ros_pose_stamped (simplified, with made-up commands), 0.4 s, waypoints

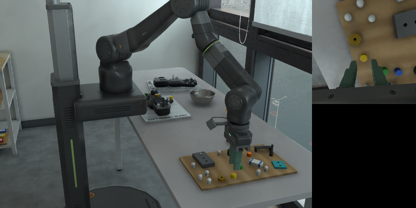R 351 -557 63, 0 0 -100, 14 99 0, 28. Base. Camera -165 -1411 637, 26 90 -35, 96 -28 0
pose: {position: {x: 0.3508, y: -0.5573, z: 0.0633}, orientation: {x: 0.069, y: 0.998, z: 0.001, w: 0.000}}
gripper: {position: 0.0280}
base: {forward: 0.0000, left: 0.0000, turn_left: 0.000}

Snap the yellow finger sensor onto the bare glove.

pose: {position: {x: 0.3512, y: -0.5566, z: 0.0252}, orientation: {x: 0.069, y: 0.998, z: 0.000, w: 0.001}}
base: {forward: 0.0001, left: -0.0001, turn_left: 0.000}
